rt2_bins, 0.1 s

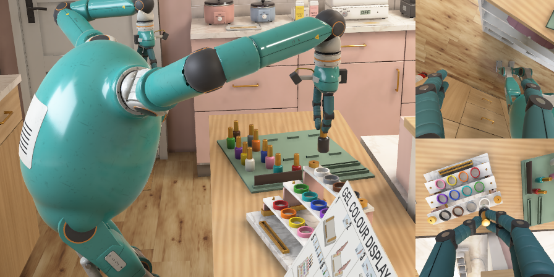R 388 -543 261, 1 6 -100, 38 92 6, 4, tips 0 -13 145, 12 9 147, -12 9 147. L 264 350 218, 0 0 -100, 0 -100 0, 126, tips 0 75 145, 12 -74 147, -12 -74 147. Base. Camera -430 -1718 750, 38 86 -34, 91 -42 -4

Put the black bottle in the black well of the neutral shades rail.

0 124 105 130 128 128 140 255 128 128 128 128 128 128 128 128 128 128 128 128 128 128 128 0 128 128 128 128 128 128 128 128 128 128 128 128
